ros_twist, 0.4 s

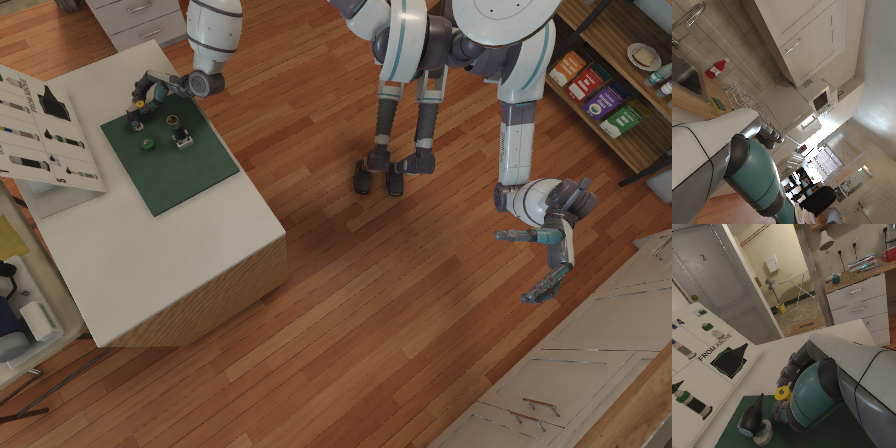R 242 -984 54, 50 -67 -55, -80 -60 0, 19, tips 22 39 153, 30 78 154, 6 78 154. L 791 33 360, 29 -95 -5, -95 -29 -11, 119, tips 21 13 152, 30 -130 154, 6 -130 154. Base. Camera 971 -439 1070, -33 9 -94, -3 99 11

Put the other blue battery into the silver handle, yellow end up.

right_twist: {linear: {x: 0.023, y: 0.062, z: 0.093}, angular: {x: 0.02, y: 0.02, z: -0.10}}
right_gripper: {position: 0.004}
right_thumb: {thumb_x: -0.001, thumb_y: -0.006, thumb_z: 0.005}
right_index: {index_x: -0.001, index_y: 0.003, index_z: 0.001}
right_middle: {middle_x: 0.000, middle_y: 0.000, middle_z: 0.000}
left_twist: {linear: {x: 0.000, y: 0.000, z: 0.000}, angular: {x: 0.00, y: 0.00, z: 0.00}}
left_gripper: {position: 0.119}
left_thumb: {thumb_x: 0.000, thumb_y: 0.000, thumb_z: 0.000}
left_index: {index_x: 0.000, index_y: 0.000, index_z: 0.000}
left_middle: {middle_x: 0.000, middle_y: 0.000, middle_z: 0.000}
cmd_vel: {linear: {x: 0.000, y: 0.000}, angular: {z: 0.000}}
